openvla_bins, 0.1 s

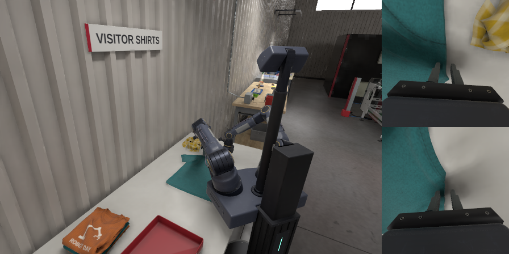R 275 261 1623, -8 93 35, 73 -19 66, 26. L 110 222 1698, -4 90 43, 18 -41 89, 26. Base. Camera 889, 4 -92 -39

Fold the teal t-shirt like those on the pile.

130 127 129 130 130 127 59 129 127 130 132 128 127 60 128 128 128
